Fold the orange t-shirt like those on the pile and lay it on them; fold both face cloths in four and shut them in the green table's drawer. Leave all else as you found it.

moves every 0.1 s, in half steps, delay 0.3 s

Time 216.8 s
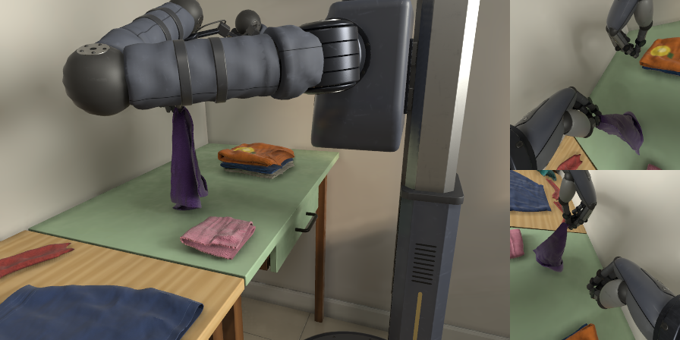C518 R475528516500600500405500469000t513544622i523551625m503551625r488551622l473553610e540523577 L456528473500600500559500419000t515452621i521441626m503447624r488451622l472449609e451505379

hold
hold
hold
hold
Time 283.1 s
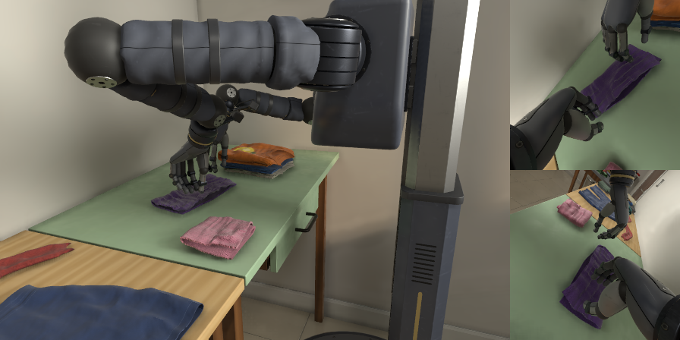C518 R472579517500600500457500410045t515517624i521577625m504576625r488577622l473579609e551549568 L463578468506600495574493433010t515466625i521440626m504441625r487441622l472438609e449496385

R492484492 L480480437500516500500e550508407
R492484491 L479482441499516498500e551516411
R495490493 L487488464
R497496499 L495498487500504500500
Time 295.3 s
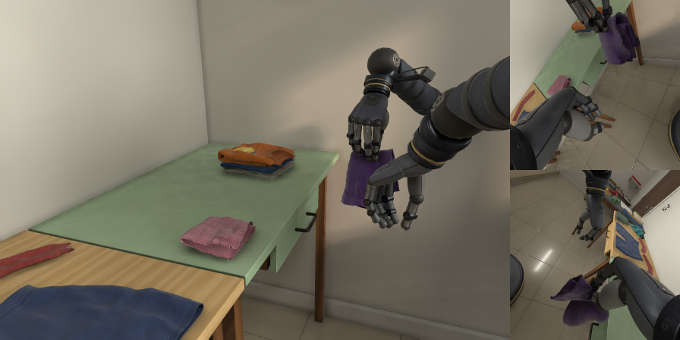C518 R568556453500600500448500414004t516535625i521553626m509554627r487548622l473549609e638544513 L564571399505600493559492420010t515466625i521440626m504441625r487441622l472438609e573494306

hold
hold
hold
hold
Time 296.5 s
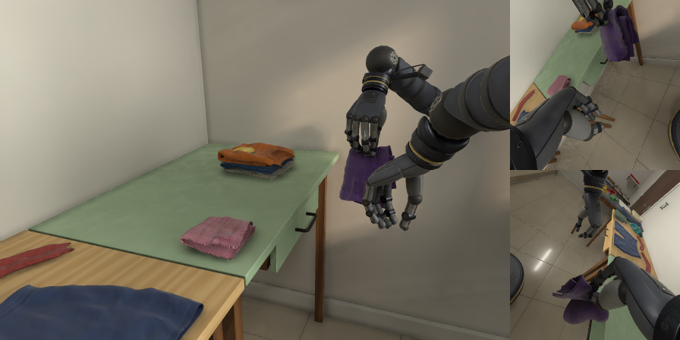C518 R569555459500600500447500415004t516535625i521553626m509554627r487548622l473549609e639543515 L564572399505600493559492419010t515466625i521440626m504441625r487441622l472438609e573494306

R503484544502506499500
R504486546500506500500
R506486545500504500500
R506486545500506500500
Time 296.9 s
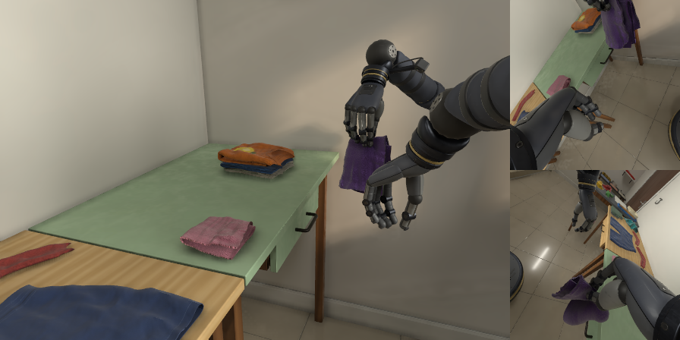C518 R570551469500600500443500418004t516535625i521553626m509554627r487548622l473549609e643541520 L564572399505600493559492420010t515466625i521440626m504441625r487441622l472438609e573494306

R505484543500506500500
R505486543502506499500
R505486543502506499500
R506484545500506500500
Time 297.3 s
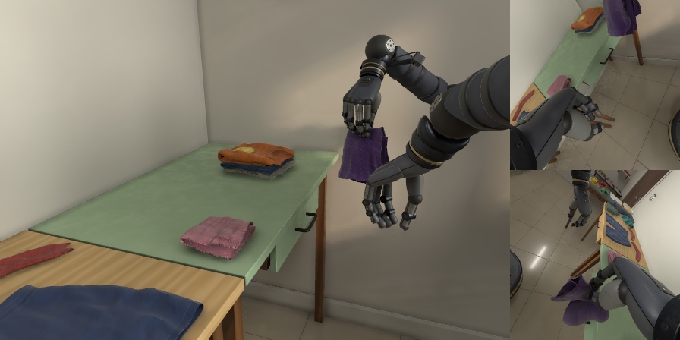C518 R571548479500600500439499421004t516535625i521553626m509554627r487548622l473549609e647538524 L564572399505600493559492420010t515466625i521440626m504441625r487441622l472438609e573494306

R506484545500504500500
R504484546500504500500
R503484544499506498500
R504486540500506500500
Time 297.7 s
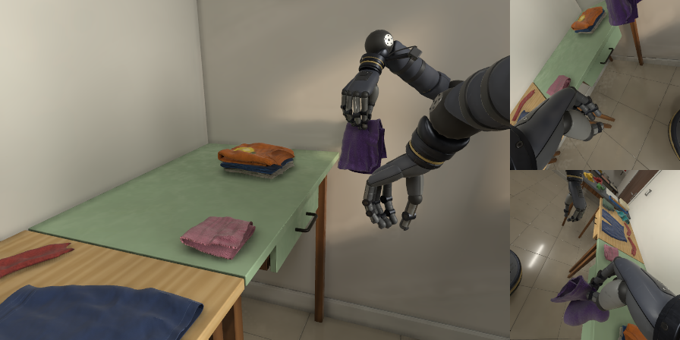C518 R572545489500600500436500423004t516535625i521553626m509554627r487548622l473549609e651536527 L564572399505600493559492420010t515466625i521440626m504441625r487441622l472438609e573494306

R504492524
hold
R500500500
hold
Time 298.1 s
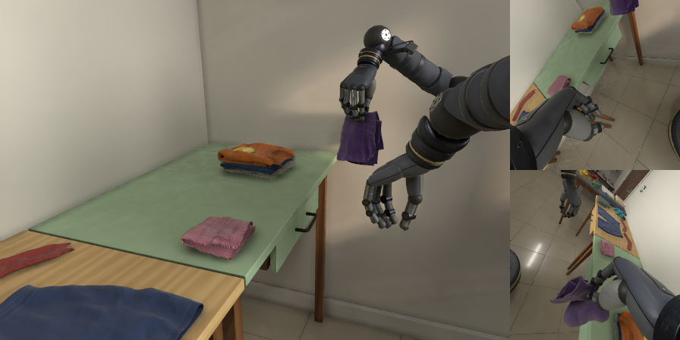C518 R573542498500600500433500426004t515535625i521553626m509554627r487548622l473549609e654533529 L564572399505600493559492420010t515466625i521440626m504441625r487441622l472438609e573494306

hold
hold
hold
hold
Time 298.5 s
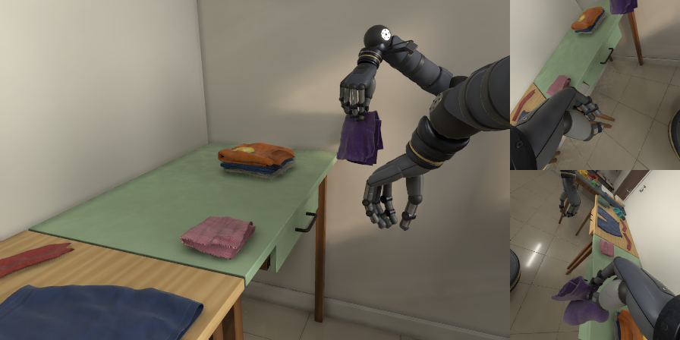C518 R573542498500600500433500426004t515535625i521553626m509554627r487548622l473549609e654533529 L564572399505600493559492420010t515466625i521440626m504441625r487441622l472438609e573494306

hold
hold
hold
hold
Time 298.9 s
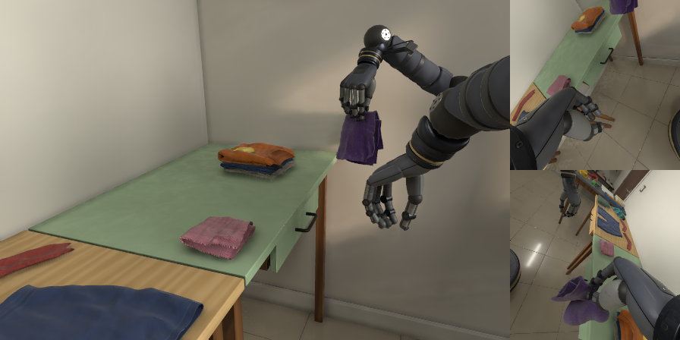C518 R573542498500600500433500426004t515535625i521553626m509554627r487548622l473549609e654533529 L564572399505600493559492420010t515466625i521440626m504441625r487441622l472438609e573494306

hold
hold
L500502500
R500498500e496502502 L500506500e500506500
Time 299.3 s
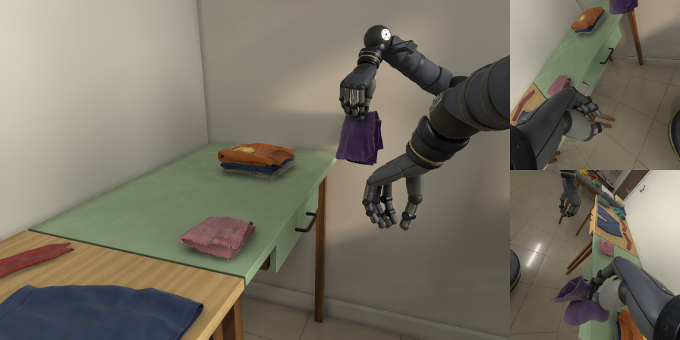C518 R573542498500600500433500426004t515535625i521553626m509554627r487548622l473549609e654533529 L564572399505600493559492420010t515466625i521440626m504441625r487441622l472438609e573494306

Re494506500 L500512500e500512500
Re494508500 L500516500e500518500
Re492510501 L500520500e500522500
Re490512502 L500524500e500526500
R500498500e487514501 L500528500e500528500
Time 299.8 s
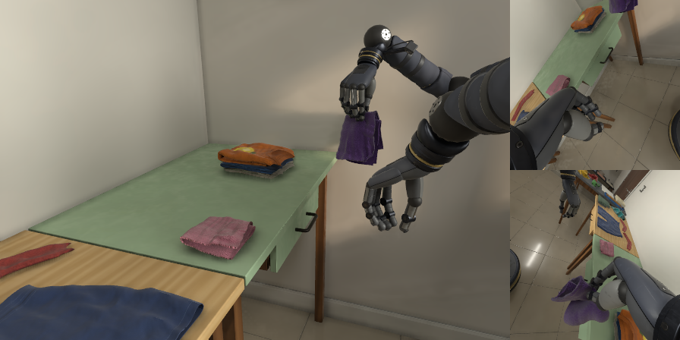C518 R573542498500600500433500426004t515535625i521553626m509554627r487548622l473549609e653534530 L564573399505600493559492420010t515466625i521440626m504441625r487441622l472438609e572496306

Re487516501 L500532500e500532500
Re485518500 L500536500e500536500
Re485518500 L502538499e500538500
Re485516500 L502540499e500540500
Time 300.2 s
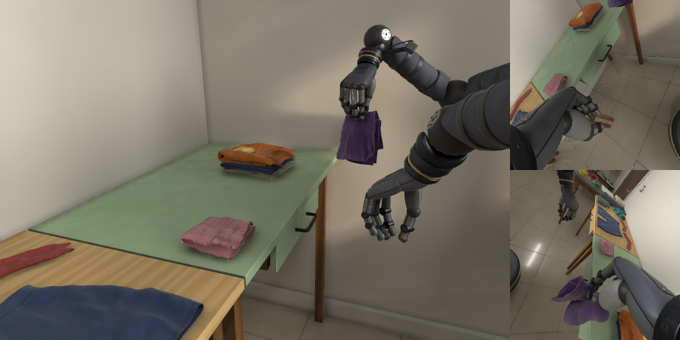C518 R573542498500600500433500426004t515535625i521553626m509554627r487548622l473549609e652536530 L564579399505600493559492420010t515466625i521440626m504441625r487441622l472438609e572501306

Re485516500 L500542500e500540500
Re485518500 L500542500e500540500
Re484518498 L500542500e500542500
Re484516498 L500542500e500540500
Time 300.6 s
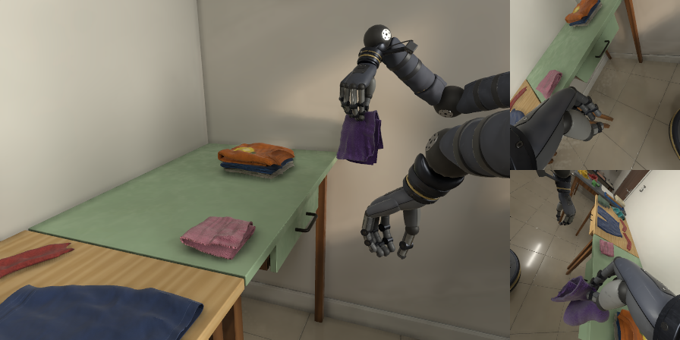C518 R573542498500600500433500426004t515535625i521553626m509554627r487548622l473549609e649540530 L564587399505600493559492419010t515466625i521440626m504441625r487441622l472438609e572510306

Re485514500 L500542500e500540500
Re484516498 L500540500e500542500
Re483516496 L500538500e502540499
Re483516496 L500536500e502538499
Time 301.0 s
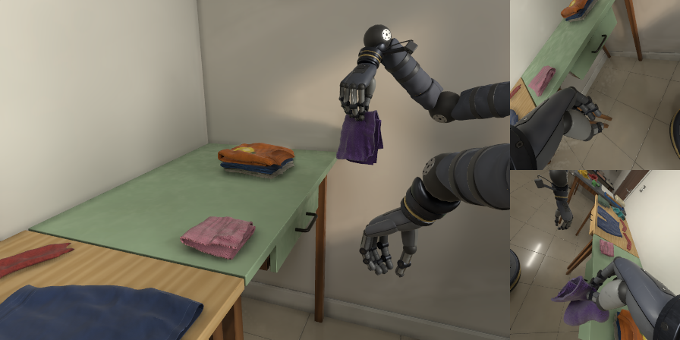C518 R573541498500600500433500426004t515535625i521553626m509554627r487548622l473549609e645544530 L564597399505600493559492420010t515466625i521440626m504441625r487441622l472438609e572519307

Re483516496 L502532499e503538497
Re488512497 L500528500e501534497
R500500500e490508498 L500524500e500526500
Re493506499 L500522500e500520500
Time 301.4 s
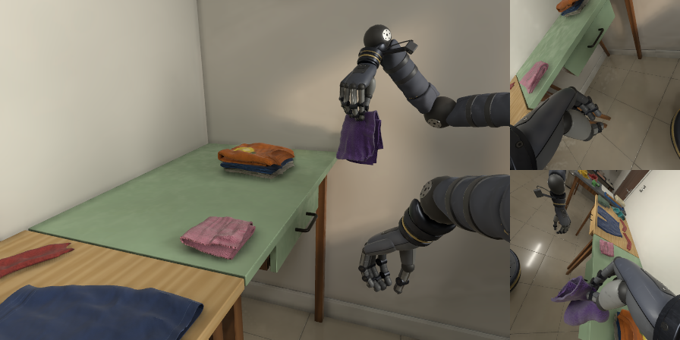C518 R573542498500600500433500426004t515535625i521553626m509554627r487548622l473549609e642548529 L564605399505600493559492420010t515466625i521440626m504441625r487441622l472438609e572528307

L502518499e500516500
L500512500e500514500
R502502499 L500506500
hold
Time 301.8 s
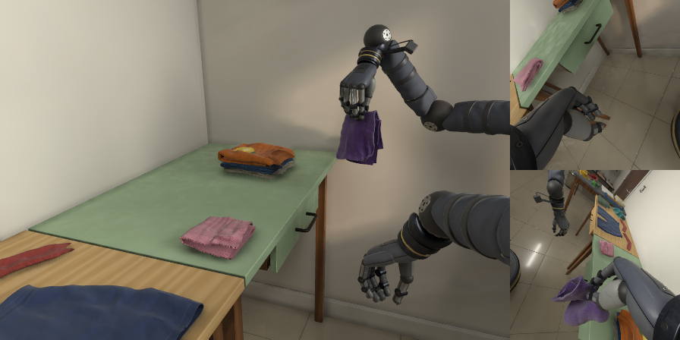C518 R573542498500600500433500426004t515535625i521553626m509554627r487548622l473549609e639550529 L564611399505600493559492420010t515466625i521440626m504441625r487441622l472438609e573534306

hold
hold
hold
L499498529508494509500t500503500i500497500m500496500r500496500l500497500
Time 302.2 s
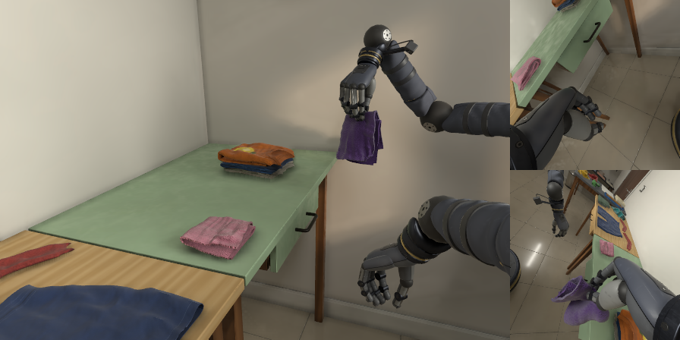C518 R573542498500600500433500426004t515535625i521553626m509554627r487548622l473549609e639551528 L564613399505600493559492420010t515466625i521440626m504441625r487441622l472438609e573536306

L499494559519488518500t500510500i500490500m500490500r500490500l500491500
L498492572523488523500
L498492572525488522500
Re500498500 L500492572525488522500e467540562
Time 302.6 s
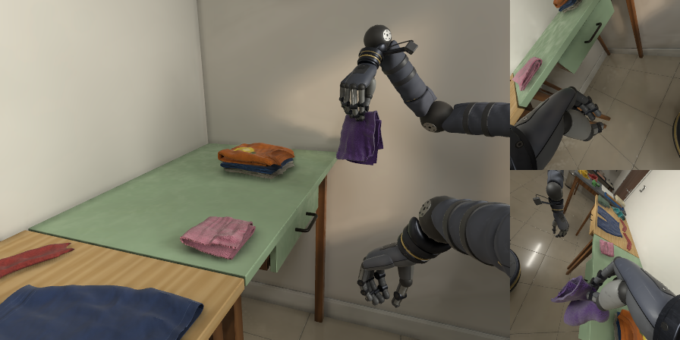C518 R573542498500600500433500426004t515535625i521553626m509554627r487548622l473549609e639551529 L564612402502600496560495420011t515466625i521440625m504440625r487440622l472437609e571536308

L500492572525486522500e469542565
L498492572525486522500e473548570
L500494572523488523500e478550577
L500494572523488523500e484554581
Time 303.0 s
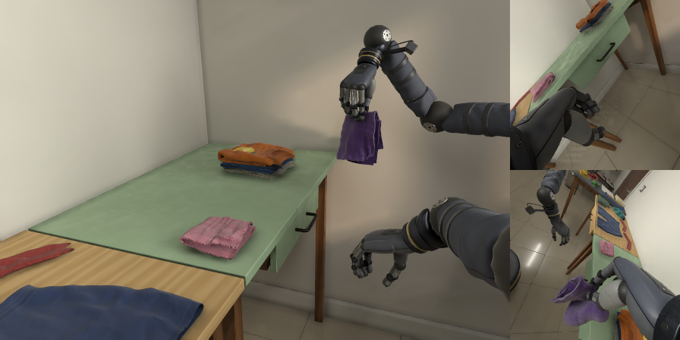C518 R573542498500600500433500426004t515535625i521553626m509554627r487548622l473549609e639551529 L563611418486598513566519428030t515475625i521431626m504431626r487431622l472429609e564544319

L497494571523486523500e489552583
L497498569520488522500e496550584
L494502568516488522500e498540583
L493506566513488521500e505540583
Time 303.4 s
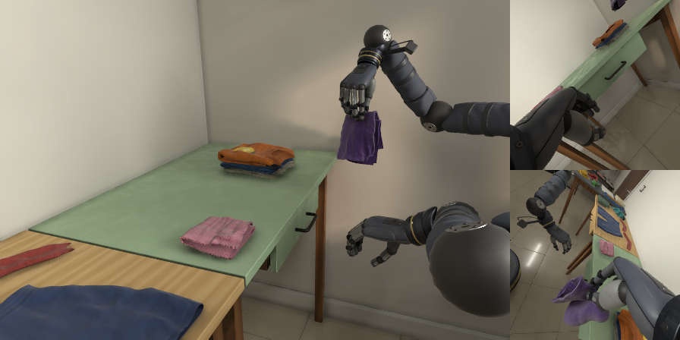C518 R573542498500600500433500426004t515535625i521553626m509554627r487548622l473549609e639551529 L562609435468591527568542440030t515476625i521431626m504431626r487431622l472429609e559555336

L493506566511490521500e510538580
L493504566512490523500e514534579
L493504566514488522500e520534578
L493506566513488521500e524530577
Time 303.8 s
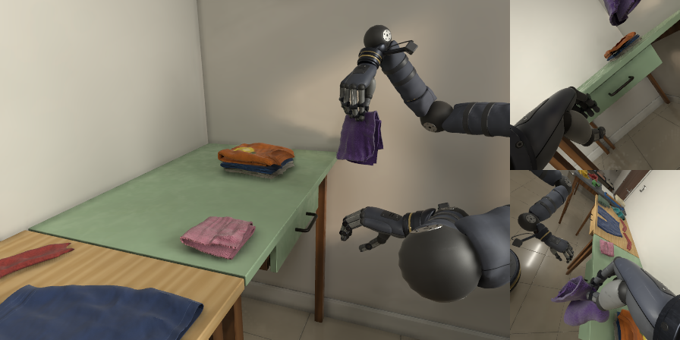C518 R573542498500600500433500426004t515535625i521553626m509554627r487548622l473549609e639551529 L560609450451580534565560453030t515476625i521431626m504431626r487431622l472429609e559565354

L491504567513490521500e527528575
L492504569513490521500e531526574
L492504569513490521500e538526575
L493506566513488521500e544526573
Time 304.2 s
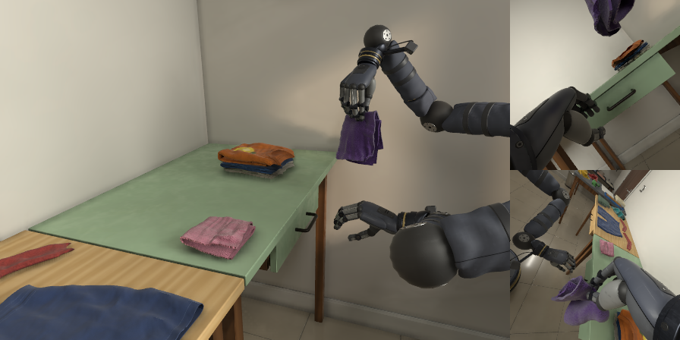C518 R573542498500600500433500426004t515535625i521553626m509554627r487548622l473549609e639551529 L558609465436567537557574465030t515476625i521431626m504431626r487431622l472429609e563572372

L493504561512490519500e546528563
L497502538507494512500e533524536
hold
L499500498
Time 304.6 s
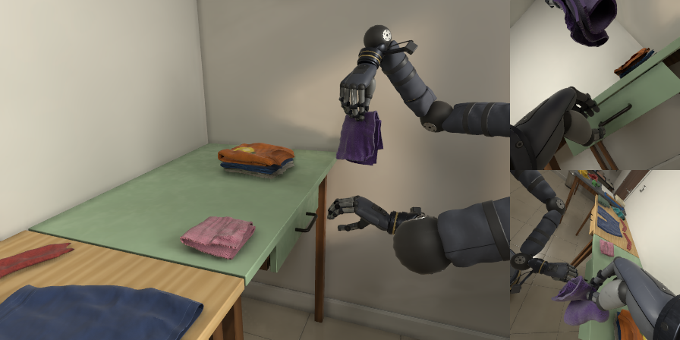C518 R573542498500600500433500426004t515535625i521553626m509554627r487548622l473549609e639551529 L555610480423553536547585477030t515476625i521431626m504431626r487431622l472429609e571578388

hold
hold
hold
hold
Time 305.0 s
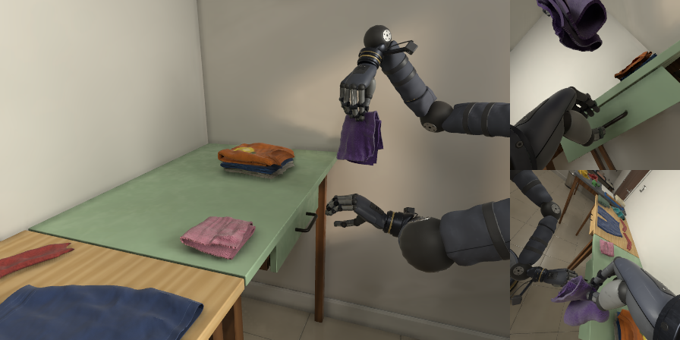C518 R573542498500600500433500426004t515535625i521553626m509554627r487548622l473549609e639551529 L555610485419547536543588481030t515476625i521431626m504431626r487431622l472429609e576581393

hold
hold
hold
hold
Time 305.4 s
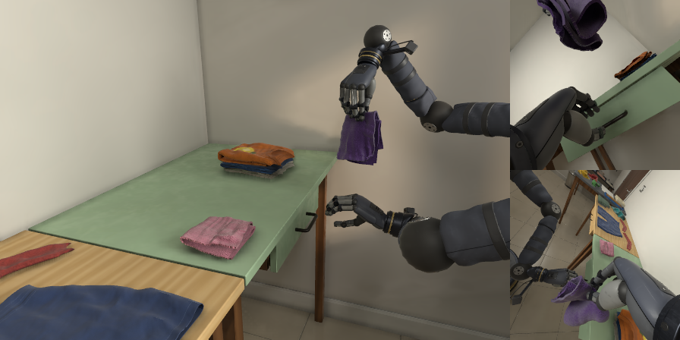C518 R573542498500600500433500426004t515535625i521553626m509554627r487548622l473549609e639551529 L555610485420547536543588481030t515476625i521431626m504431626r487431622l472429609e576581393

hold
hold
hold
hold
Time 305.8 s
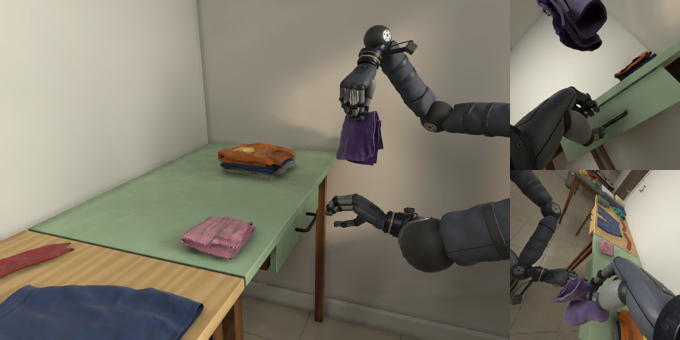C518 R573542498500600500433500426004t515535625i521553626m509554627r487548622l473549609e639551529 L555610485420547536543588481030t515476625i521431626m504431626r487431622l472429609e576581393

L490504507e506512498
L479508511e511522495
L477512512e513526495
L477512512e515526494
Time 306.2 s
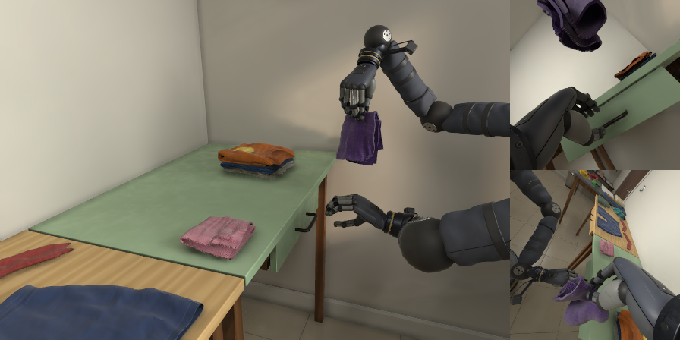C518 R573542498500600500433500426004t515535625i521553626m509554627r487548622l473549609e639551529 L554610485420547536543588481030t515476625i521431626m504431626r487431622l472429609e576581393

L477510512e516524496
L477510512e516522497
L479512511e517522499
L479512511e518522501
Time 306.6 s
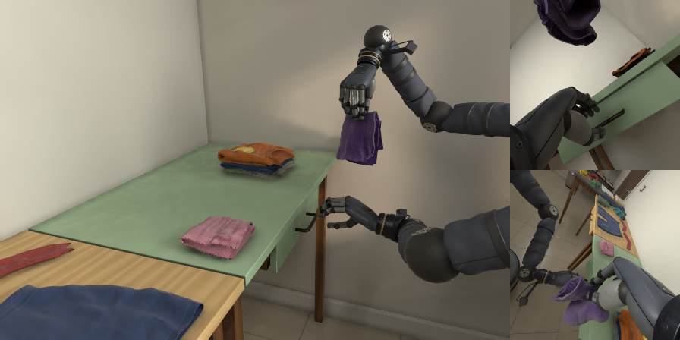C518 R573542498500600500433500426004t515535625i521553626m509554627r487548622l473549609e639551529 L550612488420547536543588481030t515476625i521431626m504431626r487431622l472429609e578586391

L478512509e518520501
L476512510e517516504
L476512510e512508508
L480512509
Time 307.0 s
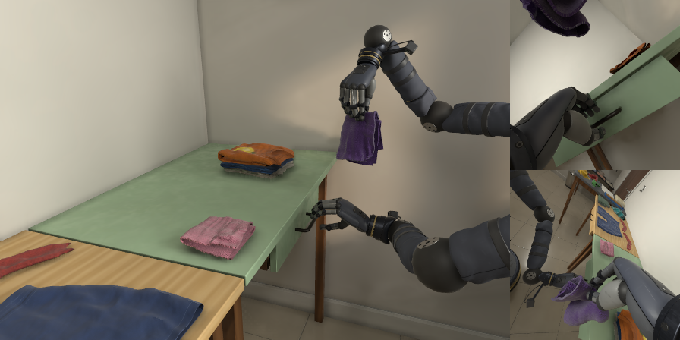C518 R573542498500600500433500426004t515535625i521553626m509554627r487548622l473549609e639551529 L545615490420547536543588481030t515476625i521431626m504431626r487431622l472429609e582591391

L487508505
hold
hold
hold
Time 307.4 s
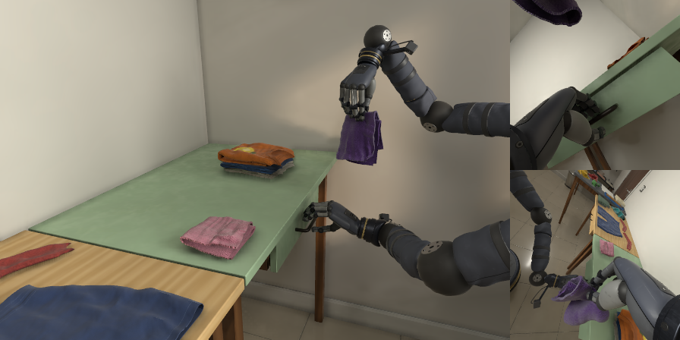C518 R573542498500600500433500426004t515535625i521553626m509554627r487548622l473549609e639551529 L540618493420547536543588481030t515476625i521431626m504431626r487431622l472429609e585593393

Lt500493500i500506500m500506500r500506500l500505500
hold
Lt500493500i500506500m500506500r500506500l501505500
Lt500494500i500506500m500506500r500506500l501506500
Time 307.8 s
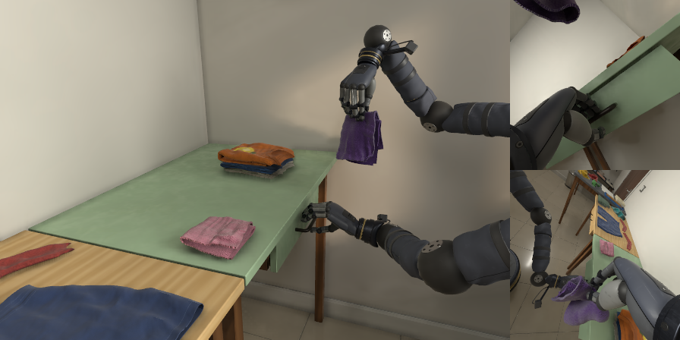C518 R573542498500600500433500426004t515535625i521553626m509554627r487548622l473549609e639551529 L539618493420547536543588481030t515475625i521431626m504431626r487431622l472429609e585593393

Lt500495500i500506500m500506500r500506500l500505500
Lt500495500i500506500m500506500r500506500l500505500
Lt500494500i500506500m500506500r500506499l500505500
Lt500494500i500506500m500506500r500506499l500505500
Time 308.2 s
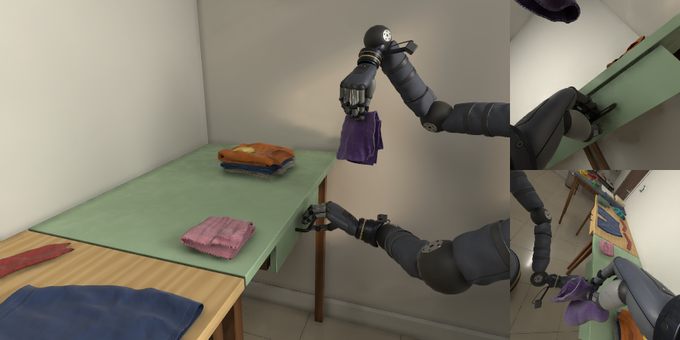C518 R573542498500600500433500426004t515535625i521553626m509554627r487548622l473549609e639551529 L539618493420547536543588481013t515467625i521439626m504439626r487439622l473436609e585593393

Lt500494500i500506500m500506500r500506500l500505500
Lt500494498i499505499m500503499l500505500
Lt502480492i499511495m501505497r500506500l500506500
Lt504466482i498519491m501508495l501503499
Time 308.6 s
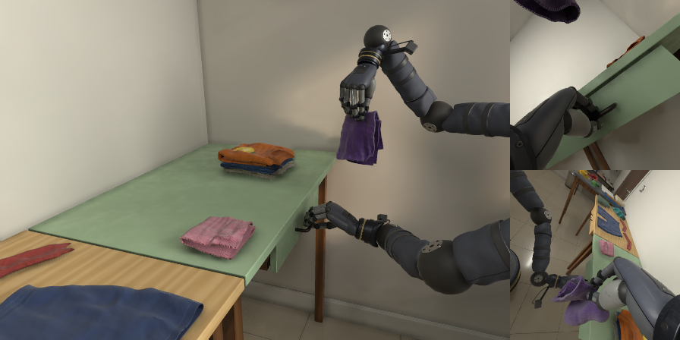C518 R573542498500600500433500426004t515535625i521553626m509554627r487548622l473549609e639551529 L539618493420547536543588481000t515461625i521446626m504447626r487446621l472442609e585593393

Lt506459475i498522488m501510494r501507497l502505498
Lt506461476r502507497l502506498
Ll502505498
hold
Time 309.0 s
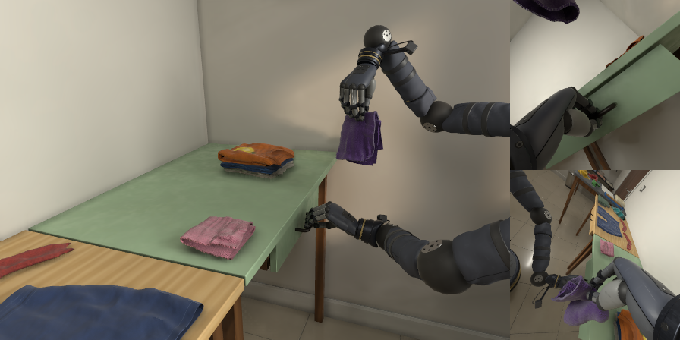C518 R573542498500600500433500426004t515535625i521553626m509554627r487548622l473549609e639551529 L539618493420547536543588480000t515457624i521449625m504452623r487451622l472444610e585593393

L509496496l502506498
L518496492l501505498
L528496488t506463477
L537494484l502506498
L539494484l502505498
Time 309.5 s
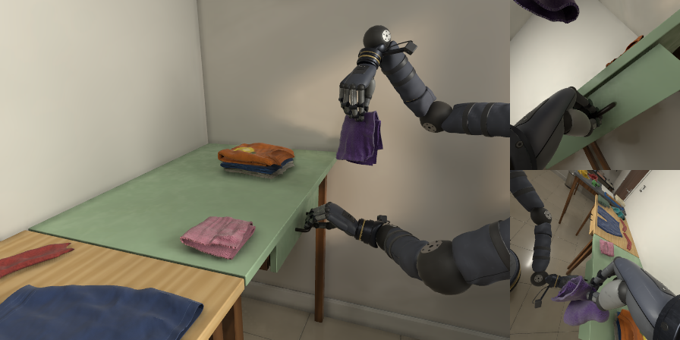C518 R573542498500600500433500426004t515535625i521553626m509554627r487548622l473549609e639551529 L539618493420547536543588480000t515456623i521449625m504453623r488452622l472443610e585593393

L539496484
L539496485t506463478e513522484
L541494483e516526482
L541494483
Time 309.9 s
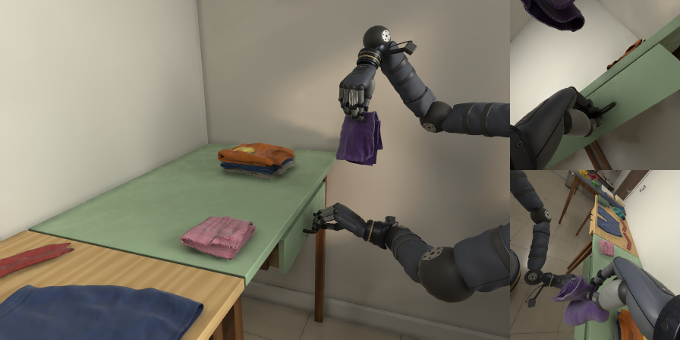C518 R573542498500600500433500426004t515535625i521553626m509554627r487548622l473549609e639551529 L545618490420548536543588479000t515456623i521449625m504453623r488452622l472443609e585594391

L539494484
L539494484
L541494485i498521489
L541494485r501506496
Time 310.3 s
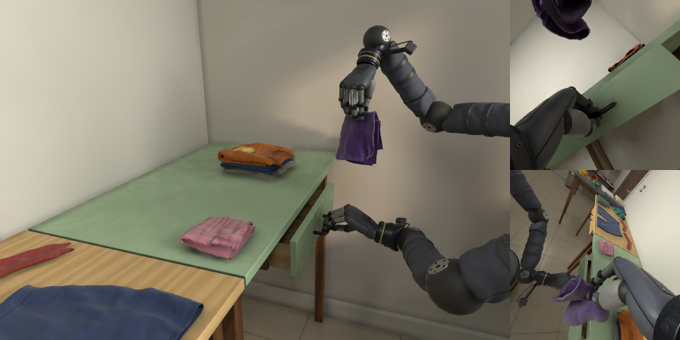C518 R573542498500600500433500426004t515535625i521553626m509554627r487548622l473549609e639551529 L551618487420548536543588479000t515456623i521449625m504453623r488452622l472443609e587598387

L541494483
L541494483
L539494484
L539494484t505464478e507508497
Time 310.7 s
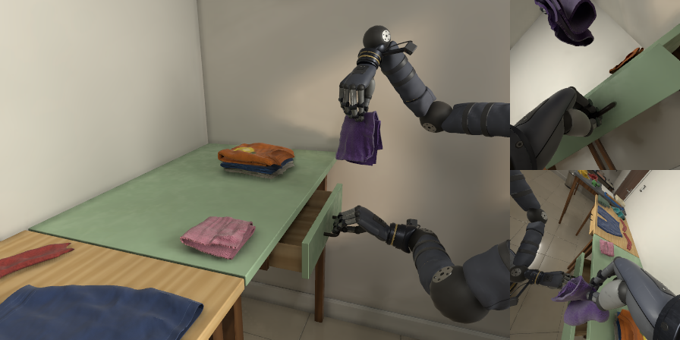C518 R573542498500600500433500426004t515535625i521553626m509554627r487548622l473549609e639551529 L558618485420548536543588479000t515456623i521449625m504453623r488452622l472443609e588601385

L541494483e507506497
L541494483e509508496
L541494483
L531494487
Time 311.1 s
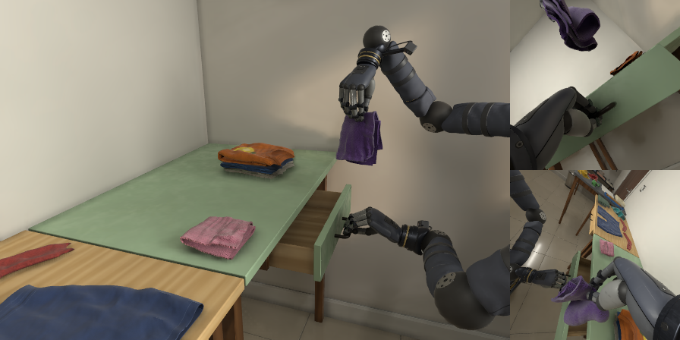C518 R573542498500600500433500426004t515535625i521553626m509554627r487548622l473549609e639551529 L565618482420547536543588479000t515456623i521449625m504453623r487452621l472443609e589603383

hold
Lt506464479
hold
hold
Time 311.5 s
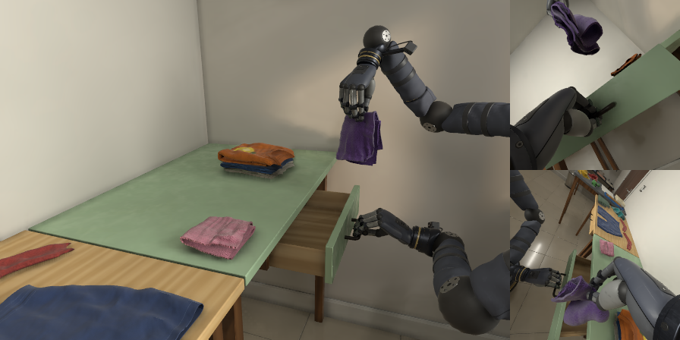C518 R573542498500600500433500426004t515535625i521553626m509554627r487548622l473549609e639551529 L570618479420548536543588479000t515456623i521449625m504453623r487452621l472443609e591604382

L517494493
L528494488
L535496485
L535496485i498521490
L535496485
L535496485
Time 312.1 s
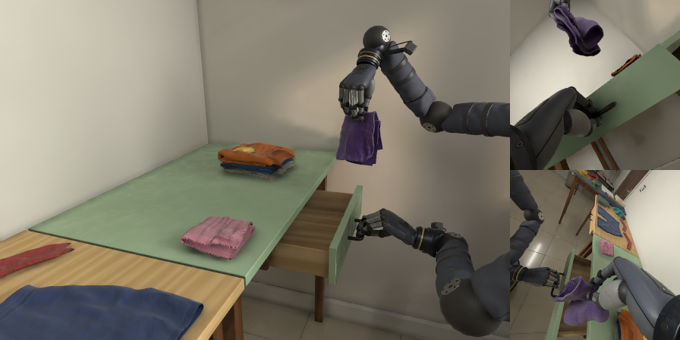C518 R573542498500600500433500426004t515535625i521553626m509554627r487548622l473549609e639551529 L573619478420547536543588480000t515456623i521449625m504453623r487452621l472443609e591605382

L535496485i498522489
L535496485e507506501
L537496484e511508500
L535496485e520516496
